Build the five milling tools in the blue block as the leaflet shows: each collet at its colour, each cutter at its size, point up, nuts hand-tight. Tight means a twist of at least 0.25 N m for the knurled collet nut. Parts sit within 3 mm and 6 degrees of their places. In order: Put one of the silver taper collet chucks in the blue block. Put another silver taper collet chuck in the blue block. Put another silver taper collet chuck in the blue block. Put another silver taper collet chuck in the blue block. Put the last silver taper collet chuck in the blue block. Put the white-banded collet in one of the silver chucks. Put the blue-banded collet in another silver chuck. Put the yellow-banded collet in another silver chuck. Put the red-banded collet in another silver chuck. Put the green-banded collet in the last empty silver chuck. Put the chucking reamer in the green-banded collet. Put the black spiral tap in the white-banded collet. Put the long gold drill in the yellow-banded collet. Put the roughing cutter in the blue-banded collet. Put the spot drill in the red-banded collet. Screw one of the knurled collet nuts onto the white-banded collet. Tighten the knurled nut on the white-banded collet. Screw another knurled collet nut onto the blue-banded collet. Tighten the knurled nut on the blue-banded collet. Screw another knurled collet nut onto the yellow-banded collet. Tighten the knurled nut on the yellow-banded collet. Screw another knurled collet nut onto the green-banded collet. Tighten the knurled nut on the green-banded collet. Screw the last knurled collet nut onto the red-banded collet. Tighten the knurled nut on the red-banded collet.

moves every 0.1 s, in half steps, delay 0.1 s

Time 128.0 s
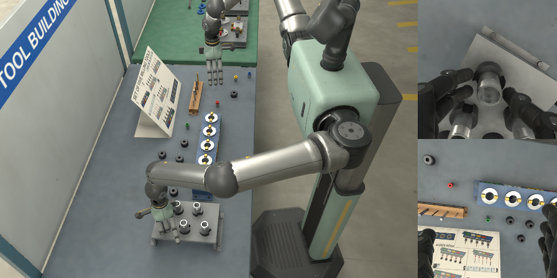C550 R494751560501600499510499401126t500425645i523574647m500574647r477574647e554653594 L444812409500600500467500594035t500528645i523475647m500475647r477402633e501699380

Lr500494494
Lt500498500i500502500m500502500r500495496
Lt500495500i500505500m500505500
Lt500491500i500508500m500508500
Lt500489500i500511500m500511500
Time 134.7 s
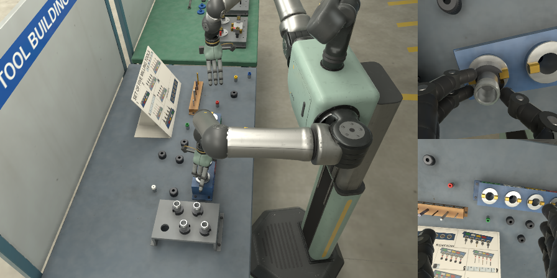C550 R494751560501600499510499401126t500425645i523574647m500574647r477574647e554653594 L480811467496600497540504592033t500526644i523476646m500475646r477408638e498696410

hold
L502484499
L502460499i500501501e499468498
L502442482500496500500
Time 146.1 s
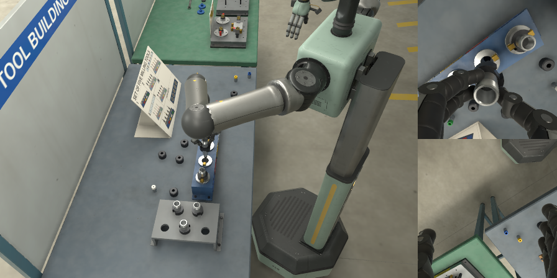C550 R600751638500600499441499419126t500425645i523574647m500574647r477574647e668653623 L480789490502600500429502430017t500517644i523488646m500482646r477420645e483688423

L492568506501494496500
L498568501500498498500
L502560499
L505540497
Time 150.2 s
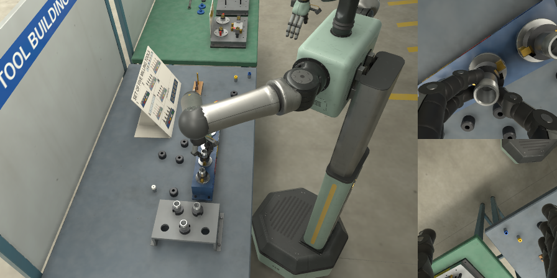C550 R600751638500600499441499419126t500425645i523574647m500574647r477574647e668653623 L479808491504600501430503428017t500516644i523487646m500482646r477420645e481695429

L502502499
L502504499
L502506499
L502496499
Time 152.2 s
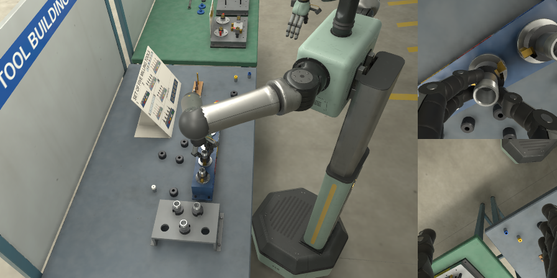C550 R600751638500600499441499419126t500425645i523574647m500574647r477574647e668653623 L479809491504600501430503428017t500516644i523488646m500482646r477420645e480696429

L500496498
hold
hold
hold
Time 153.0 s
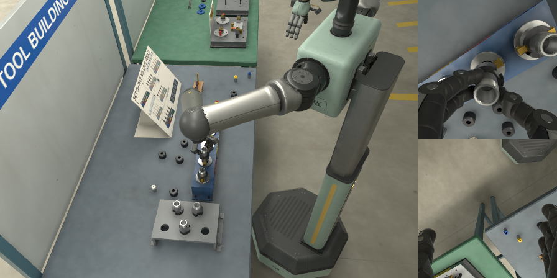C550 R600751638500600499441499419126t500425645i523574647m500574647r477574647e668653623 L479802491504600501431503428017t500516644i523488646m500482646r477420645e481694427

L500426498
L502444499
L502468500
hold
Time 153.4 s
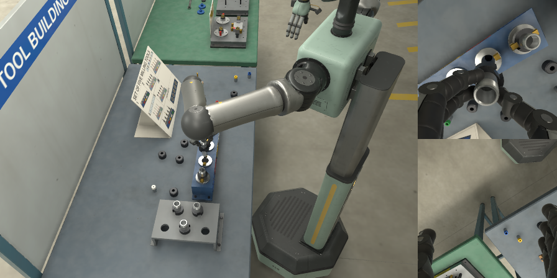C550 R600751638500600499441499419126t500425645i523574647m500574647r477574647e668653623 L479788491504600501430503428017t500516644i523488646m500482646r477420645e483689423

hold
hold
hold
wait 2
L502496499
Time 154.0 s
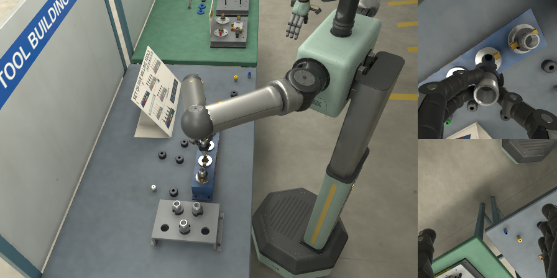C550 R600751638500600499441499419126t500425645i523574647m500574647r477574647e668653623 L479788491504600501430503428017t500516644i523488646m500482646r477420645e483689423

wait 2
L502520499498500500500e493498513
L502544500
L500558500498500500500
L500564500
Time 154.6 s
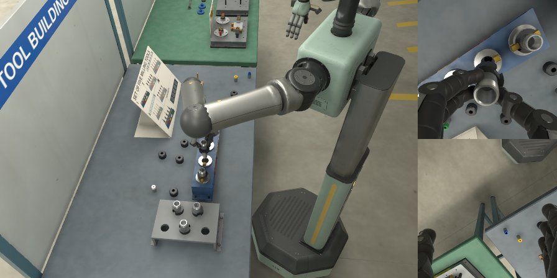C550 R600751638500600499441499419126t500425645i523574647m500574647r477574647e667653623 L479795491504600500430503428017t500516644i523488646m500482646r477420645e481691426

L502558499
L502544499
L502522499
L502504499
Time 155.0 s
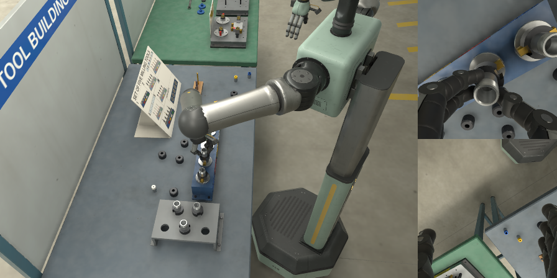C550 R600751638500600499441499419126t500425645i523574647m500574647r477574647e668653623 L478806491505600499431503428017t500516644i523488646m500482646r477420645e480695429

hold
L502494499
hold
hold
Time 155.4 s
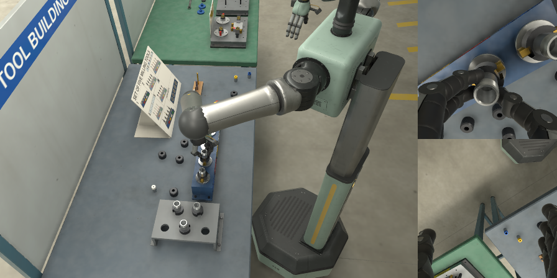C550 R600751638500600499441499419126t500425645i523574647m500574647r477574647e668653623 L479808491504600499430503428017t500516644i523488646m500482646r477420645e480696429

L502498499
L502502499
L502504499
L502506500
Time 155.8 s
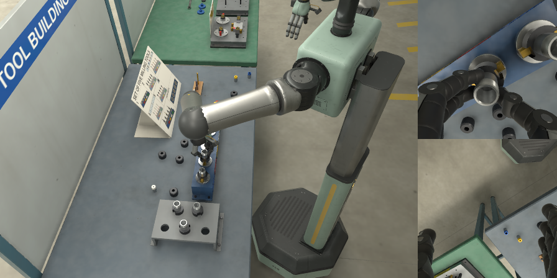C550 R600751638500600499441499419126t500425645i523574647m500574647r477574647e668653623 L479808491504600499431503428017t500516644i523488646m500482646r477420645e480696429

L502508499t500472486m500531483
L502496499
L500488498
hold
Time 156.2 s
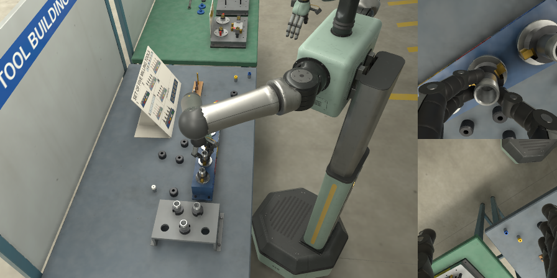C550 R600751638500600499441499419126t500425645i523574647m500574647r477574647e668653623 L479810491504600499430503428017t500517644i523488646m500482646r477420645e480697430

hold
hold
hold
L502494500
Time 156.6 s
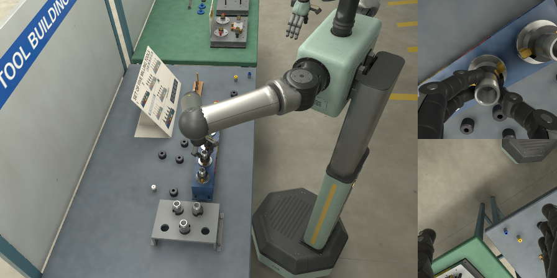C550 R600751638500600499441499419126t500425645i523574647m500574647r477574647e668653623 L479809491504600499430503428017t500517645i523488646m500483646r477420645e480696429

L502490500
L502486500
L500492500
L502500500
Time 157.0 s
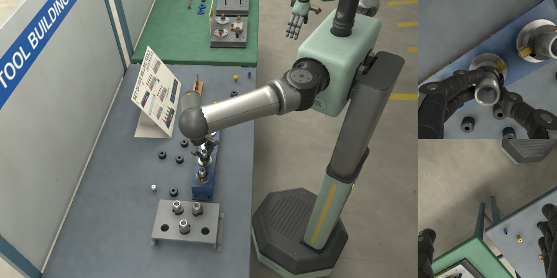C550 R600751638500600499441499419126t500425645i523574647m500574647r477574647e668653623 L479807491504600499430503428017t500517645i523488646m500483646r477420645e480696429

L502502499
L502502499
L500504498
L502496499
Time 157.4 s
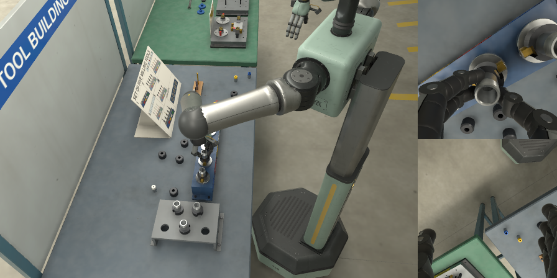C550 R600751638500600499441499419126t500425645i523574647m500574647r477574647e668653623 L479809491504600499430503428017t500517645i523488646m500483646r477420645e480696430

hold
hold
hold
hold
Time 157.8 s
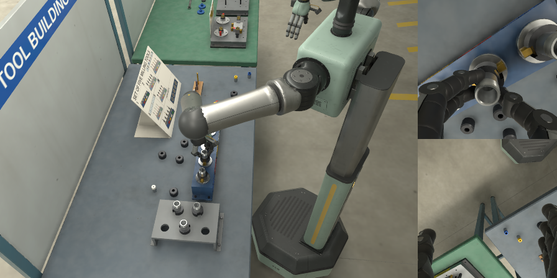C550 R600751638500600499441499419126t500425645i523574647m500574647r477574647e667653623 L479809491505600499430503428017t500517645i523488646m500483646r477420645e480697430

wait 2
L500492498
L499488496
L501492496
L502498499
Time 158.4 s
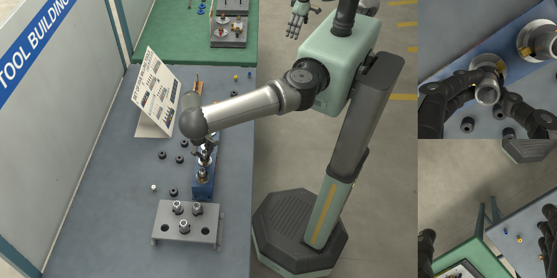C550 R600751638500600499441499419126t500425645i523574647m500574647r477574647e668653623 L478808491504600499430503428017t500517645i523488646m500483646r477420645e480696429

L502502499
L500502498
L502504499
L502506499
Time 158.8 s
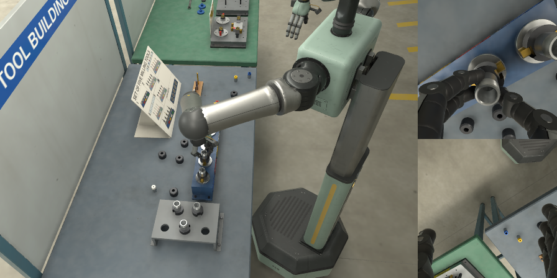C550 R600751638500600499441499419126t500425645i523574647m500574647r477574647e668653623 L478809491504600499431503428017t500517645i523488646m500483646r477420645e480697429

L502506499t500471484i500519491m500529484
L500506498
hold
hold
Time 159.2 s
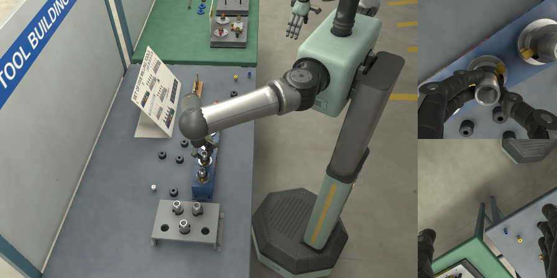C550 R600751638500600499441499419126t500425645i523574647m500574647r477574647e668653623 L479811491505600499430503428017t500517645i523488646m500483646r477420645e480698430

L500496498
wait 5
L500498498t500485494i500510496m500516494
Lt500499500i500501500m500501500
Lt500501500i500499500m500499500
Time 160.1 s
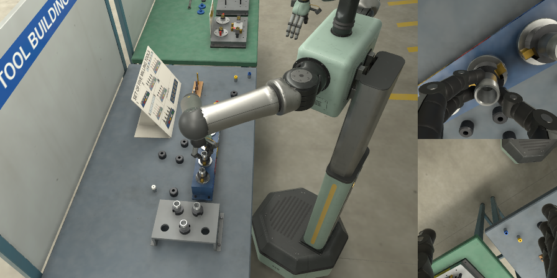C550 R600751638500600499441499419126t500425645i523574647m500574647r477574647e667653623 L479811491504600499430503428018t500517644i523487646m500482646r477420645e480698430

hold
Lt500501499i500500499m500501499
Li500500499m500501499
Lt500505499i500496499m500497499r500499499
Lt500510500i500488500m500492500r500488493
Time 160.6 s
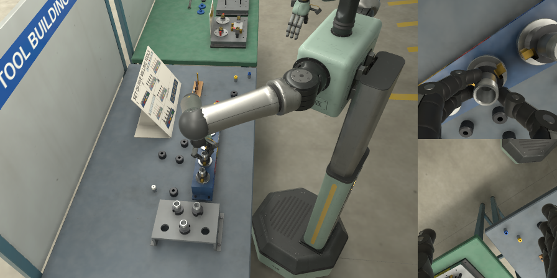C550 R600751638500600499441499419126t500425645i523574647m500574647r477574647e667653623 L479811491505600499430503428023t500519644i523485646m500479646r477420645e480698430

Li500486500m500490500r500486492
Lt500505501i500489500m500494501r500486492
L502500499i500497500m500499500r500490492
Li500501500m500502500r500491493
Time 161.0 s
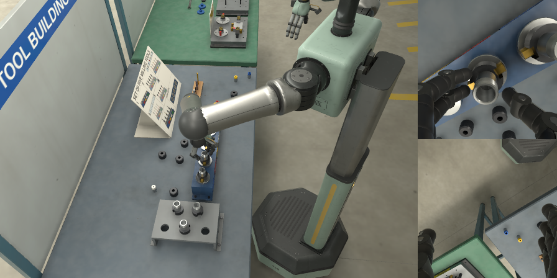C550 R600751638500600499441499419126t500425645i523574647m500574647r477574647e667653623 L478811491504600499431503428039t500528645i523472646m500471646r477405636e480698430

L502484499m500503500r500492493
L502458499r500492493
L498444481500506500500r500496496
L491444451500512500500r500496496
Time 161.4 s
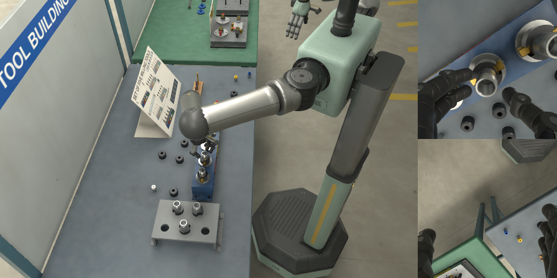C550 R600751638500600499441499419126t500425645i523574647m500574647r477574647e667653623 L478805491504600500430503429037t500528645i523473646m500473646r477400632e481696429

L488460421502520500500r500496496
L483480399502526500500r500496496
L481496391500530502500
L479500390500534502500
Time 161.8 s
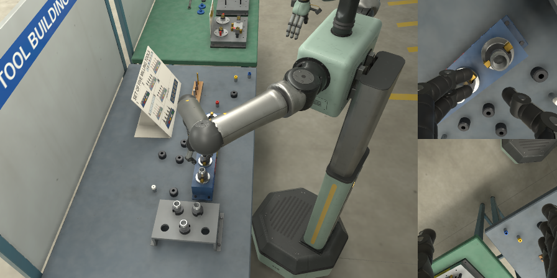C550 R600751638500600499441499419126t500425645i523574647m500574647r477574647e668653623 L475798473504600500420503441036t500528645i523473646m500474646r477401632e489694412

L481502391500536502500
L483500393501536502500
L483500393501536502500
L483500391500538502500
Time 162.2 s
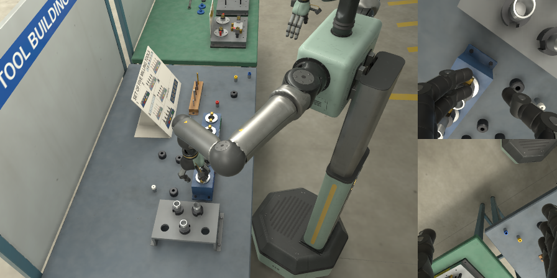C550 R600751638500600499441499419126t500425645i523574647m500574647r477574647e667653623 L470799447503600500406503467036t500528645i523473646m500474646r477401632e507697392

L483500391499536504500r500496496e564516456
L482500395499534504500e556512462
L482500397500532502500e546502472
L482500395500528502500
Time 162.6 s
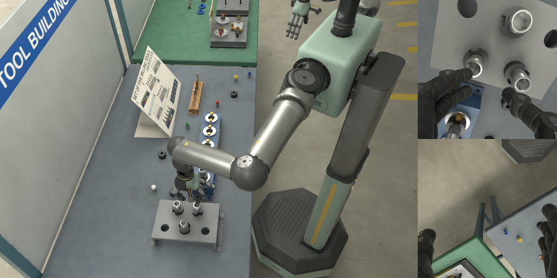C550 R600751637500600499441499419126t500425645i523574647m500574647r477574647e667653623 L467799427501600500401501490036t500528645i523473646m500474646r477401633e517699385

L483500407500520502500r500496496
L488500429500512502500
L492498455
hold
